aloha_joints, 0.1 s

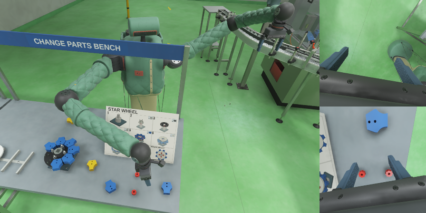R joints 96 25 -99 77 -78 79 -37, 921 -41 92, 0 14 -99, 100 -4 -1, 70. L joints 35 119 -11 98 119 -112 2, 419 739 514, 0 0 -100, 0 -100 0, 110. Torso joints 582. Base. Camera 1390 -73 970, -74 12 -66, 14 99 3
[0.616, 2.081, -0.187, 1.712, 2.083, -1.949, 0.035, 1.00, 1.679, 0.441, -1.722, 1.348, -1.366, 1.373, -0.645, 0.64, 0.582, 0.000, 0.000, 0.000]

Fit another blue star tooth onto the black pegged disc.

[0.617, 2.082, -0.187, 1.713, 2.084, -1.949, 0.035, 1.00, 1.657, 0.358, -1.716, 1.270, -1.376, 1.346, -0.565, 0.64, 0.582, 0.000, 0.000, 0.000]
